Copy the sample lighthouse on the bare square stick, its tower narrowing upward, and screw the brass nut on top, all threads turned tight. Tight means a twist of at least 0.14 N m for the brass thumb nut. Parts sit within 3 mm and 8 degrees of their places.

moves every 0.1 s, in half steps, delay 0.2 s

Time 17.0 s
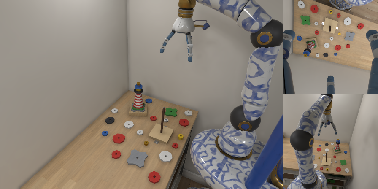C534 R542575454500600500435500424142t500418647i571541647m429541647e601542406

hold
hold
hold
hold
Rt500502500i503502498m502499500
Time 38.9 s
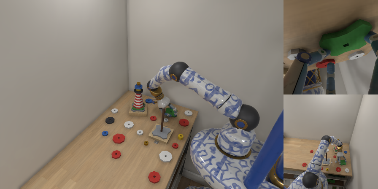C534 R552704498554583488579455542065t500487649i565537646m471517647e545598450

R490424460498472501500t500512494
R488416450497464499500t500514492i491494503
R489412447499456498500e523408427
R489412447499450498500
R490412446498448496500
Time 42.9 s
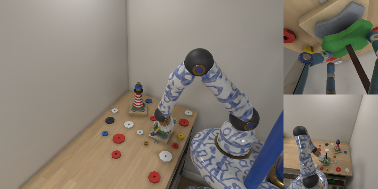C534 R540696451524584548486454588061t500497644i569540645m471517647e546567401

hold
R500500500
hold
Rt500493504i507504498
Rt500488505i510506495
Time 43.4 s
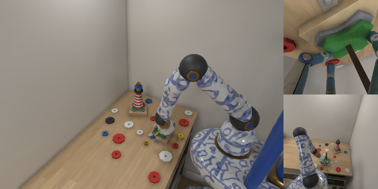C534 R540699451524584548486454588061t500497644i568541645m471517647e544570400

Rt500485506i512507493
Rt500482507i508504496
Rt500481507i501501500
Rt500481507i497498502
Rt500481507
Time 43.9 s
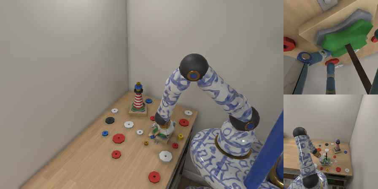C534 R540698451523584548486454588073t500493646i580547640m471517647e545569400

hold
Rt500482506
Rt500483506
Rt500485505
Rt500486505
Rt500487504
R501502497t500488504
R508490494
R512478489t500490505
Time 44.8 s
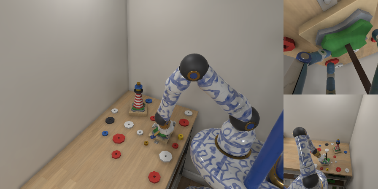C534 R540698451523584548486454588071t500492646i577545642m471517647e545569400

R493476486500502500500t500501501i500500501
R465482480500506500500t500508498i500499501
R433488471501510497500t500509497
R412490465498514496500t500506497i500499501
R398490463498520496500
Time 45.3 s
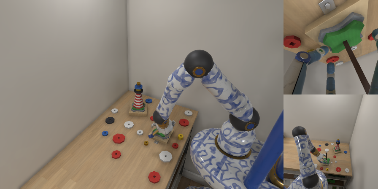C534 R533693446526584547489454588073t500489648i577545643m471517647e547566400

R388492466499524498500
R381496474499524498500e453560518
R380498486497524499500
R388506506497522499500
R397514522499516498500
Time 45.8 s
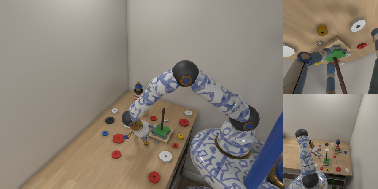C534 R503691437538584539507455589071t500492646i577545643m471517647e536581404

R414520520500510500500
R429520510501506502500
R437518501
R441518495
R454514494
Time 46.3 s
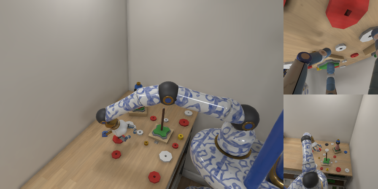C534 R480696440543584534516456589071t500492646i577545643m471517647e525606408

R470510495
hold
hold
hold
hold
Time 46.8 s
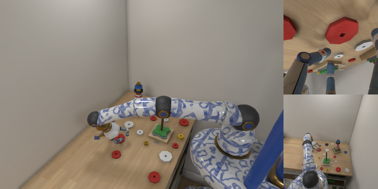C534 R473698438542584534516456588071t500492646i577545643m471517647e523619408

R504516498
R508532498
R506534499
R502528499
R500516500
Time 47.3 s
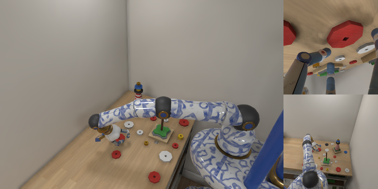C534 R474703438542584535515456588071t500492646i577545643m471517647e523620408

hold
hold
Rt500499501i495497503
Ri495497502
hold
Ri497498501
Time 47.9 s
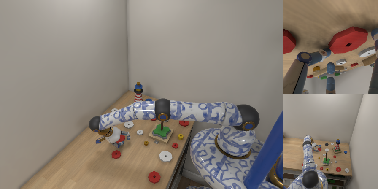C534 R474705438542584535516456588069t500492646i575543645m471517647e523622408

Ri497498501
Ri496498501
hold
Rt500498500i497498500
hold
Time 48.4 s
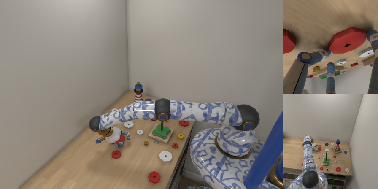C534 R474705438542584535516456588065t500492647i569540646m471517647e523622408

Ri497498500
Ri495497501
Rt500499501i493496501
Rt500500502i491495502
Ri489494503
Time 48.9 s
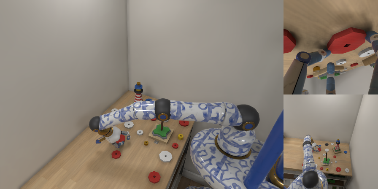C534 R474705438542584535516456588064t500491646i567539646m471517647e523622408

Rt500501501i489493503
Ri490493503
Rt500501499i491493504
R503500501t500501498i492493504
R507482501
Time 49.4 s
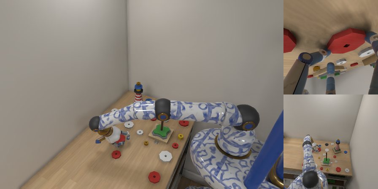C534 R474705438542584535516456588063t500492648i567539646m471517647e523622408

R513458503
R528432506500504500500i497499500
R545414508499510498500t500504498i497500499
R562404511499514498500t500506498i497501499
R574400511499518498500t500507498i495499501
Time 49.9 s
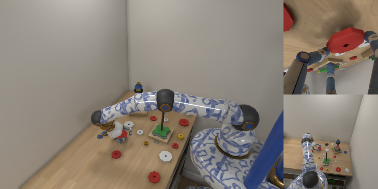C534 R480692439543584533518456588064t500491647i567539646m471517647e526604408

R578398511497520499500i492496502
R579400513496522497500t500503499i490492504
R581404512497524495500e558418517
R583408513498524496500
R588412513498524496500
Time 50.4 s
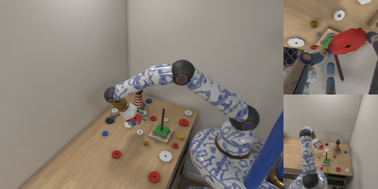C534 R501665442548584523534457584062t500494646i567540645m471517647e541574410

R593420515498522496500
R595436514498518496500
R592452513498516496500
R575468511498512496500
R554482508
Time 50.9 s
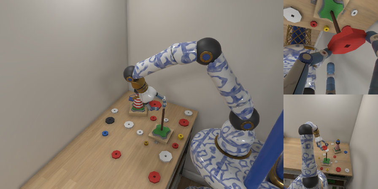C534 R526646445552584513548458577062t500494647i567539646m471517647e561556411

R530492505499504498500
hold
hold
hold
R499520503504500500500
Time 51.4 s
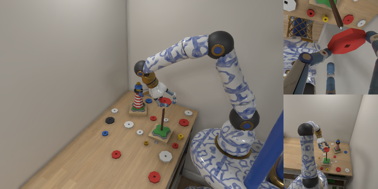C534 R533644447553584511550459576062t500494647i567539646m471517647e566553411

R499538503507502501500
R500538500
R500530500
R500524500
R500522500
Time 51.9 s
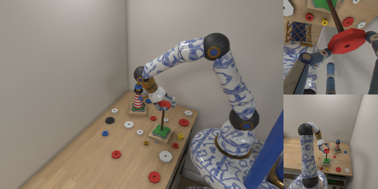C534 R533651447553584513551456574062t500494647i567539646m471517647e563555411

R500520500
R500524500
R500540500
R500560500
R500586500t500498500i496497502
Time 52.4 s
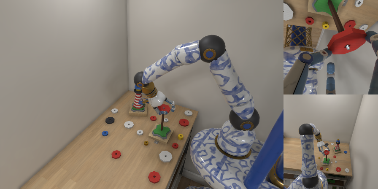C534 R533659447553584513551456574062t500494647i567540646m471517647e559557412

R500608500t500496500i494495502
R500616500501498502500t500496500i491493503
R500610500t500497499i489491503
R499586498t500500499i489490503
R499558498t500504499i489490503
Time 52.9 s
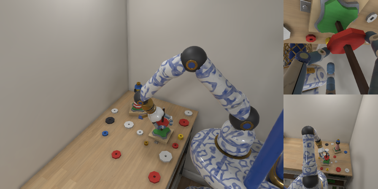C534 R534687447554583513551456574065t500489647i566538646m471517647e545571415

R501530497
hold
Rt500505500i497501501
Rt500505500i495501501
Rt500506500i501502501
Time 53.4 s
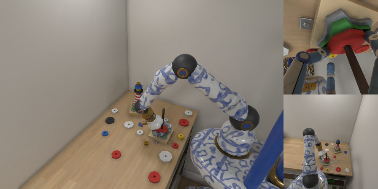C534 R534695447553584514551456574063t500491647i567537646m471517647e541576416

Rt500505499i502500501
Rt500503498i502498501
Rt500501497i505499500
Rt500497497i507500498
Rt500496497i507502497
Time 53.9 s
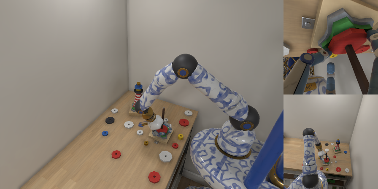C534 R534695447553584513551456574065t500494647i572539646m471517647e541576416

Rt500495499i502503498
Rt500495501
Rt500500503i498501500
Rt500503502i499501500
Rt500505501
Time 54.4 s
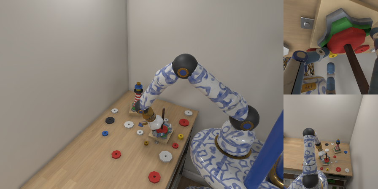C534 R534695447553584513551456574072t500488646i576542644m471517647e541576416

Rt500505500
Rt500502500
Rt500502499
R497496499t500501499
R490484494t500500498
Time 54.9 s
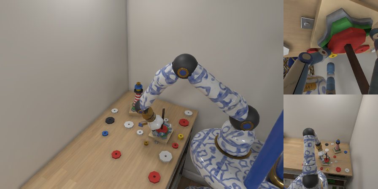C534 R534695447553584513551456574069t500493647i575543644m471517647e541576416

R482474487e508490498
R478472475t500499500
R480476461500502500500
R483486437500506500500
R485494415500510500500
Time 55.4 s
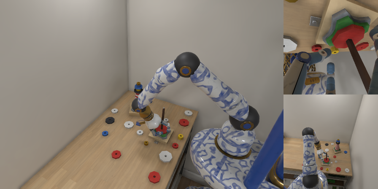C534 R529690441553584513551456574069t500492646i575543644m471517647e543573413

R493510400502514499500
R501524394502516499500
R506532402500516500500
R508532419498512501500
R509528439498508501500
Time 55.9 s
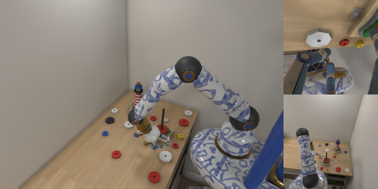C534 R528693415554584508560455566069t500492646i575543644m471517647e540574402

R507520456500506500500
R502510478
hold
hold
Ri500501501
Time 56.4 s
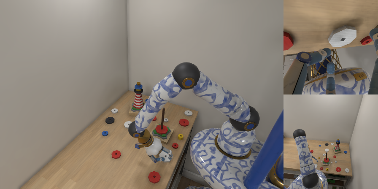C534 R529698405555584506562455564069t500492646i575543644m471517647e539577398

R504500500
R520512499498500501500
R532524497
R528530497
R515530499
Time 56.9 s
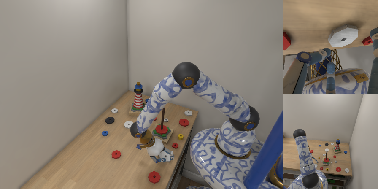C534 R533701405554584505563456564070t500492646i576544645m471517647e539577398

R504520500
hold
R500500500
hold
Ri497498501
Ri500500499
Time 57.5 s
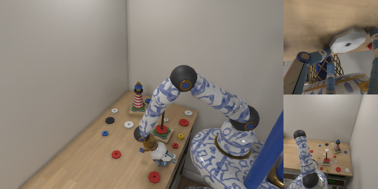C534 R535705404554584505563456564068t500492646i574543645m471517647e537579398

Ri500500499
Ri499499500
Ri497498501
Ri496498501
Ri496498501
Ri496498501
Ri496498500
hold
Ri496498500
Ri495497501
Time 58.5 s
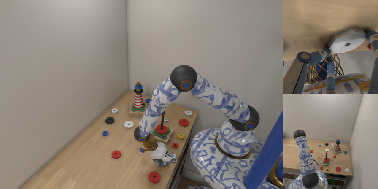C534 R535705404554584505563456564063t500492646i567539646m471517647e537579398

Rt500500501i494496501
Ri493495501
Rt500501501i492494502
Ri490493502
Rt500502500i488492503
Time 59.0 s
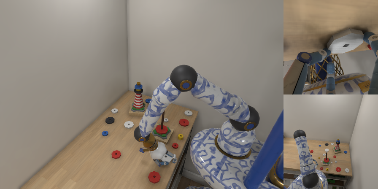C534 R535705404554584505563456564061t500492647i564537646m471517647e537579398

Rt500502499
R502500499t500502497
R501484502t500502496i488493503
R499462503t500502496
R500436509t500504496i488493502e531456513
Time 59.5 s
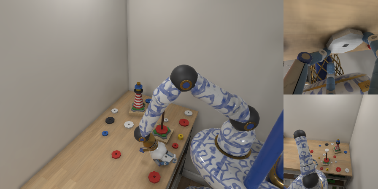C534 R535703404554584505563456564061t500490647i563536646m471517647e538578398

R499416516t500506498
R497404529499498498500t500508499i489493502
R494398541
R493396551499494498500
R495400559499490498500
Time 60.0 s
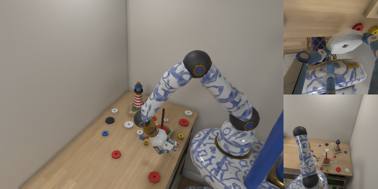C534 R534681411554584505562456565060t500492647i563537646m471517647e550563402

R496402563498488496500
R496404565498488496500
R497410569499488498500
R502418573499488498500
R505440579499490498500
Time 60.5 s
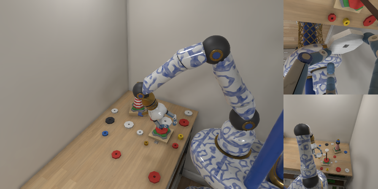C534 R533654428553584509555458572060t500493647i563537646m471517647e564554406

R506462580499494498500
R505478567
R505490549
R503496528
hold
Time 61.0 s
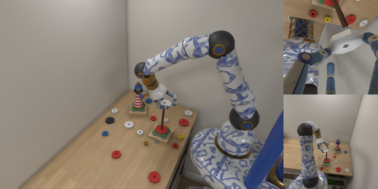C534 R534644446553584511552458575060t500493646i563537646m471517647e566552411

R500500500502498499500
hold
R500502500
R500518500501498502500
R497536499504498503500
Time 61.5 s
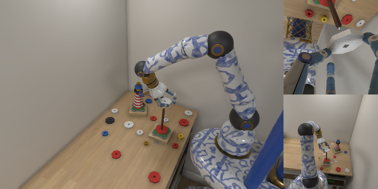C534 R534644448553584512551458575060t500493646i563537646m471517647e566553411

R497536499
R500528500
R502522499
R500520500
R500520500
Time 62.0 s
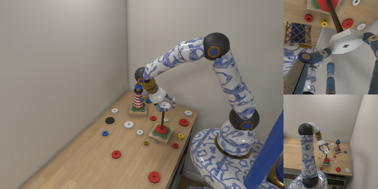C534 R534653447552584514550457575060t500493646i563537646m471517647e563555411

R500522500
R500536500
R500554500
R500580500
R500602500
